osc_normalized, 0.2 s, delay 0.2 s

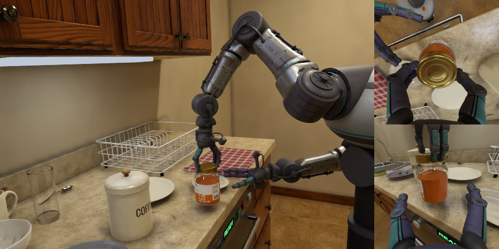R 238 266 78, 21 98 -7, 98 -21 0, 83, tips 0 -50 96, 8 49 97, -8 49 97. L 242 335 128, 0 0 -100, -33 94 0, 52, tips 0 33 96, 8 -30 97, -8 -31 97. Camera -458 602 408, 94 -29 -21, -30 -95 -6

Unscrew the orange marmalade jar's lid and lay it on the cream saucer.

[0.004, 0.038, -0.002, 0.000, 0.000, 0.000, -1.00, 0.000, 0.000, 0.000, 0.000, 0.000, 0.000, 0.000, 0.000, 0.000, 0.003, -0.111, -0.001, 0.000, 0.000, 0.000, 0.11, 0.000, 0.000, 0.000, 0.000, 0.000, 0.000, 0.000, 0.000, 0.000]
